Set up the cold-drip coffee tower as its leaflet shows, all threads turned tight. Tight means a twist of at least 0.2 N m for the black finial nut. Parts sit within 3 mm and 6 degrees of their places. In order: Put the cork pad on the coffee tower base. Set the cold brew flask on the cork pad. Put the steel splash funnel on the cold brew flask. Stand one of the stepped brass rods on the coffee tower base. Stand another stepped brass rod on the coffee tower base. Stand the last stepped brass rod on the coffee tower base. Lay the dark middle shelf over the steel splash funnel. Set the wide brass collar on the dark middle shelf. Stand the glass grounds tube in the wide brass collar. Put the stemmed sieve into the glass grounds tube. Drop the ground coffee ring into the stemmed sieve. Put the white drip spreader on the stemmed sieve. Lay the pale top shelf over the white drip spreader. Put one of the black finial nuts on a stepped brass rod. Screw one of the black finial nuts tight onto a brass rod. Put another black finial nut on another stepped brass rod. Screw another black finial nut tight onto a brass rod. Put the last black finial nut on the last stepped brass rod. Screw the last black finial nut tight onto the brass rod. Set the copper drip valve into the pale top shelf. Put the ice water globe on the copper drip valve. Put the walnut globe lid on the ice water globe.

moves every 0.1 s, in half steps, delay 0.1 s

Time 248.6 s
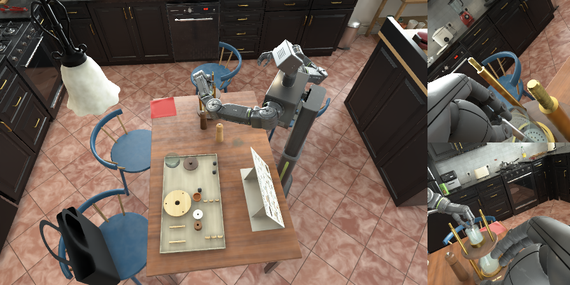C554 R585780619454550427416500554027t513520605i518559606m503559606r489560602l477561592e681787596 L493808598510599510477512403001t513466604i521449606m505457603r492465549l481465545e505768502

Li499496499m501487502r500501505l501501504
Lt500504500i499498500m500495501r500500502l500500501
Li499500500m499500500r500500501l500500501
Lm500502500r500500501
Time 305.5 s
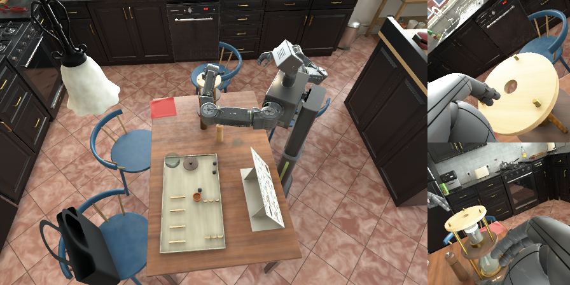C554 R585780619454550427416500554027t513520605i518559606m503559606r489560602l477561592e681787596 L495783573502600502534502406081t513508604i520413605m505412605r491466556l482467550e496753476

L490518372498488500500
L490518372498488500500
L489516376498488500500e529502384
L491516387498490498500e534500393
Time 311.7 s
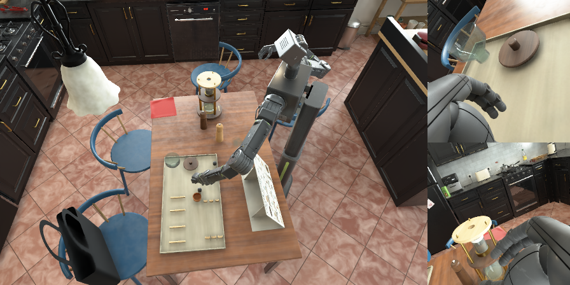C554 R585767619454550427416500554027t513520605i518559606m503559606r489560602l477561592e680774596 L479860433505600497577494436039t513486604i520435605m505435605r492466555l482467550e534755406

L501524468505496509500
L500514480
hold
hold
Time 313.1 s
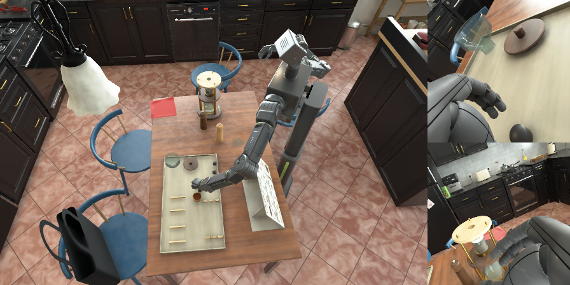C554 R585767619454550427416500554027t513520605i518559606m503559606r489560602l477561592e680774596 L479865427500600500578500438039t513486604i520435605m505435605r492466555l482467550e540763405

L502548498e516560520
L502542500e512550519
L500526500e509532513
L502512500
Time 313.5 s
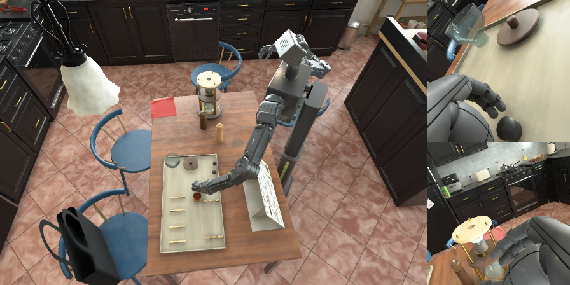C554 R585767619454550427416500554027t513520605i518559606m503559606r489560602l477561592e680774596 L479872427500600500578500438039t513486604i520435605m505435605r492466555l482467550e543771408

hold
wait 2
Lt500494500i500505500m500505500
hold
Lm500505500
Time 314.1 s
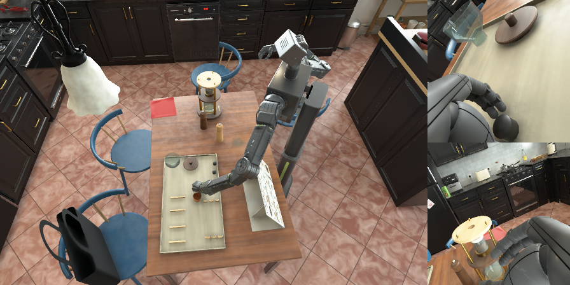C554 R585767619454550427416500554027t513520605i518559606m503559606r489560602l477561592e680774596 L479873427500600500578500438038t513486604i520436605m505436605r492466555l482467550e543773409

Lt500496500i500505500m500505500
Lt500496500m500505500
Lt500496500i500505500m500505500
Lt500496500i500505500m500505500
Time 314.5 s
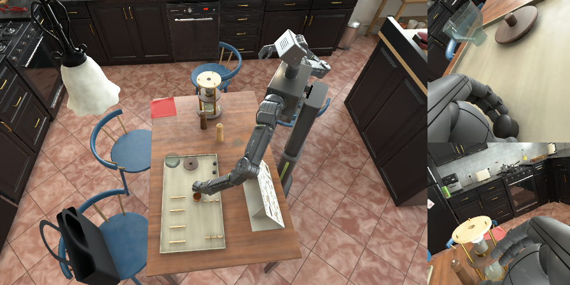C554 R585767619454550427416500554027t513520605i518559606m503559606r489560602l477561592e680774596 L479873427500600500578500438025t513479604i520442605m505442605r492466555l482467550e543773408

Lt500496500i500505500m500505500
Lt500499500i500501500m500501500
Lt500494498i500502499m500501499r500500499l501500499
Lt501489497i499503499m500503498r500500497l501500498
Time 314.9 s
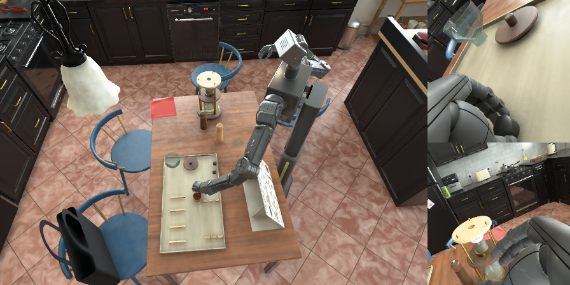C554 R585767619454550427416500554027t513520605i518559606m503559606r489560602l477561592e680774596 L479873427500600500578500438021t513479605i520445606m505446606r492466555l482467550e543773408

Lt501488497i499504499m500504498
Li499506498m500506498l501500498
Lr500500498l500500498
Lr500500498
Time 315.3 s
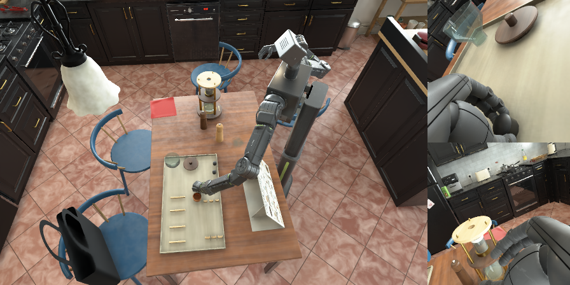C554 R585767619454550427416500554027t513520605i518559606m503559606r489560602l477561592e680774596 L479873427500600500578500438019t513476604i520445605m505446605r492466553l483467548e543773408

Lr500500498l500500498
hold
Lr500500498l500499498
L500486500
L500464500
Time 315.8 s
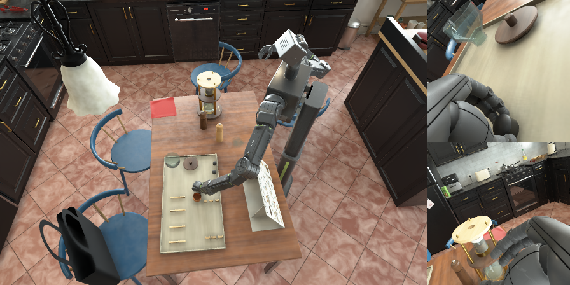C554 R585767619454550427416500554027t513520605i518559606m503559606r489560602l477561592e680774596 L479873427500600500578500438018t513477604i520445605m505446605r492466550l482466545e543773408

L501436508500504500500r500499498l500499498e505442470
L504416524500510500500e499424468
L505412555500514500500e490418473
L508418589500518500500
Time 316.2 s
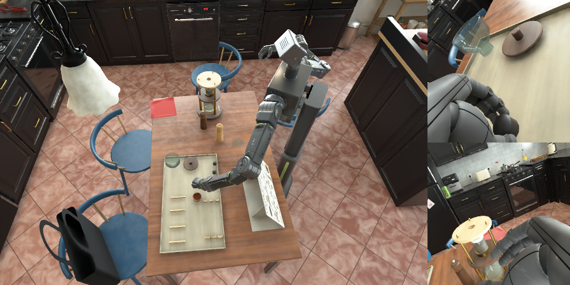C554 R585767619454550427416500554027t513520605i518559606m503559606r489560602l477561592e680774596 L479862429500600500577500436018t513477604i520445605m505446605r492466548l482465543e543765404

L508432603502518500500r500499499
L509446597502516498500
L508456583502514498500
L509460575502512498500
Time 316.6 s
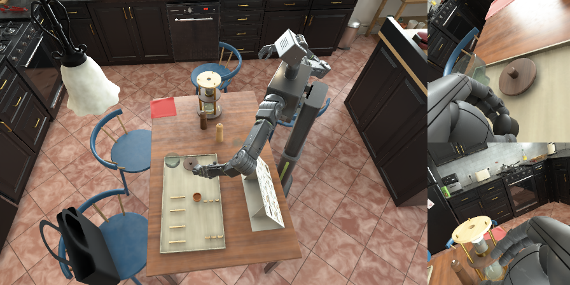C554 R585767619454550427416500554027t513520605i518559606m503559606r489560602l477561592e680774596 L481851446500600500570500428018t513477604i520445605m505446605r492465547l482465543e537751403

L509460577502512498500
L508458583500512500500
L508456587498512500500
L508452591500512502500
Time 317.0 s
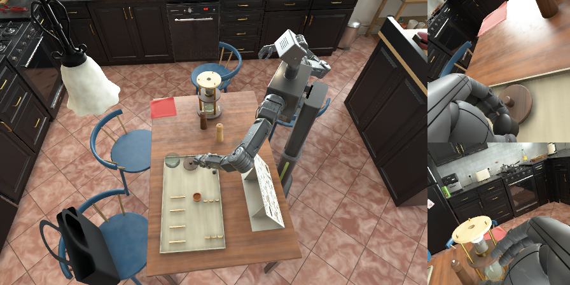C554 R585767619454550427416500554027t513520605i518559606m503559606r489560602l477561592e680774596 L482844459501600500564500423018t513477604i520445605m505446605r492465547l482465543e533747405

L510452589500514500500
L507458577502512500500
L507470557500510500500
L505482533
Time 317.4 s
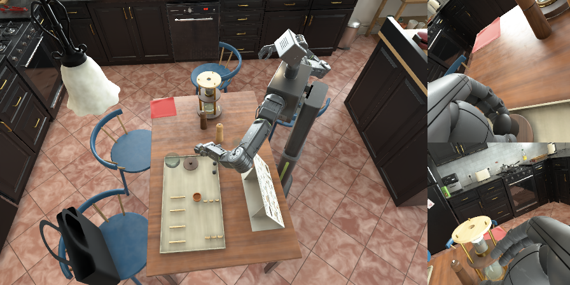C554 R585767619454550427416500554027t513520605i518559606m503559606r489560602l477561592e680774596 L483837474500600500558500419018t513477604i520445605m505446605r492465547l482465543e532749406

hold
L502498504502500500500
hold
hold
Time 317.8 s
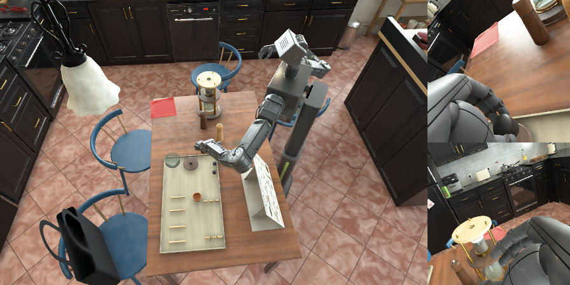C554 R585767619454550427416500554027t513520605i518559606m503559606r489560602l477561592e680774596 L484835477500600500557500418018t513477604i520445605m505446605r492465547l482465543e532751406

B501498499
B505490496
R502500502 B512477490
B519464484
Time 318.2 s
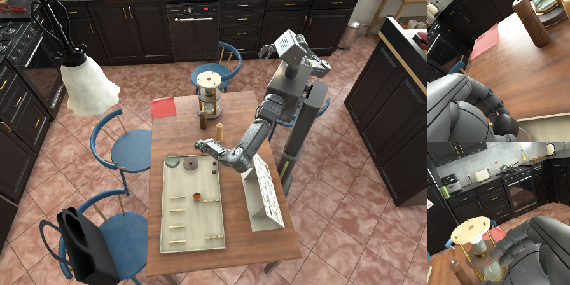C554 R586766620453551428416500554027t513520605i518559606m503559606r489560602l477561592e681774598 L484836479500600501556501417018t513477604i520445605m505446605r492465547l482465543e531751408

L501496514 B524455479
B526451478
B525453479
B521460482
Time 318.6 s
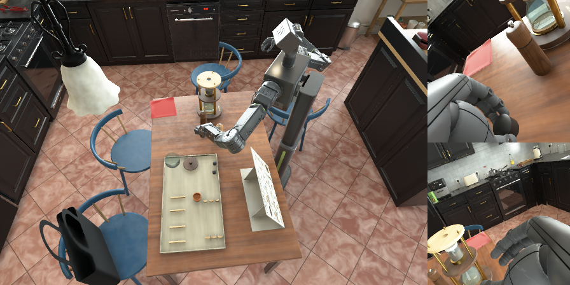C554 R593767647449550430420500559027t513520605i518559606m503559606r489560602l477561592e686774614 L482835511500600500551500414018t513477604i520445605m505446605r492465547l482465543e526751433

B515472487
B507487494
hold
hold
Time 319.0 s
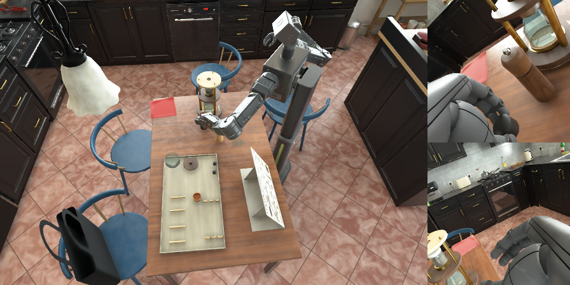C554 R598767658446550432421500562027t513520605i518559606m503559606r489560602l477561592e690774625 L482835527500600500548500412018t513477604i520445605m505446605r492465547l482465543e523750451

hold
hold
hold
hold
